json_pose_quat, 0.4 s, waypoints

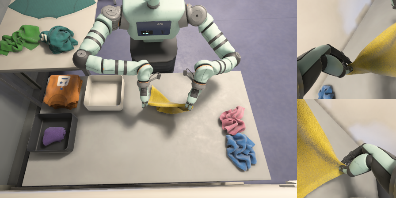R 520 -55 890, 5 0 -100, 99 -10 5, 1, tips 14 33 103, 18 47 105, 3 47 104. L 558 163 938, 8 -4 -100, -93 36 -9, 0, tips 12 -35 103, 18 -47 105, 3 -47 104. Base. Camera 919 -21 1797, -42 -2 -91, 2 100 -3
{"right": {"position": [0.520, -0.055, 0.890], "rotation": [0.018, 0.742, 0.670, 0.017], "gripper": 0.001, "thumb": [0.014, 0.033, 0.103], "index": [0.018, 0.047, 0.105], "middle": [0.003, 0.047, 0.104]}, "left": {"position": [0.558, 0.163, 0.938], "rotation": [0.023, -0.565, 0.824, -0.038], "gripper": 0.000, "thumb": [0.012, -0.035, 0.103], "index": [0.018, -0.047, 0.105], "middle": [0.003, -0.047, 0.104]}, "base": [0.000, 0.000, 0.000]}

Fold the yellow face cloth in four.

{"right": {"position": [0.518, -0.071, 0.936], "rotation": [0.015, 0.734, 0.679, 0.012], "gripper": 0.000, "thumb": [0.015, 0.046, 0.098], "index": [0.017, 0.036, 0.101], "middle": [0.004, 0.044, 0.103]}, "left": {"position": [0.547, 0.153, 0.972], "rotation": [0.020, -0.598, 0.801, -0.029], "thumb": [0.014, -0.047, 0.098], "index": [0.017, -0.038, 0.101], "middle": [0.004, -0.044, 0.103]}}
